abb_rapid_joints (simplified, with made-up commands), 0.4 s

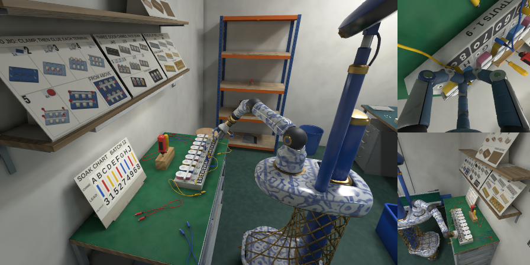R joints 48 72 -18 58 71 70 -125, 546 -415 77, 61 36 -70, 59 39 71, 1, tips 0 -8 130, 8 2 134, -9 3 134. Torso joints 591. Base. Camera 286 1028 837, 23 -87 -43, -97 -26 0
MoveAbsJ [47.9,72.0,-18.3,58.1,70.6,69.6,-125.0], v10, fine, tool0;
g_MoveTo 1.1;
Set_thumb [0.0,-7.9,130.2];
Set_index [8.4,2.4,134.0];
Set_middle [-8.6,2.8,133.6];
Set_torso [591.2];
Set_base [0.0,0.0,0.0];

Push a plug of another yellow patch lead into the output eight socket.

MoveAbsJ [47.9,72.5,-18.2,57.8,70.6,69.3,-125.1], v10, fine, tool0;
g_MoveTo 0.0;
Set_thumb [0.0,-5.4,128.5];
Set_index [-4.0,-2.3,124.9];
Set_middle [3.4,-1.9,125.1];
